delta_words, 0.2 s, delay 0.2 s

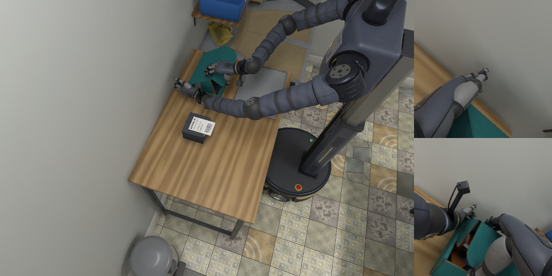R 33 1063 883, -32 94 12, -88 -34 34, 96, tips 15 -8 123, 21 105 124, 4 106 125, -12 107 122, -28 104 103. L -121 1128 951, -4 13 99, 96 -28 8, 0, tips 64 -96 80, 23 -81 105, 5 -84 111, -13 -79 106, -35 -68 91. Base. Camera 1217, -1 89 46, 100 1 0

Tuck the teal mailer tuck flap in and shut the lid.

R right 0 tipaway 0 close 12t500502501i500492502m500498500r500500500l500502500 L right 0t500500501i500500500m500500500r500499501l504499500 B500500500
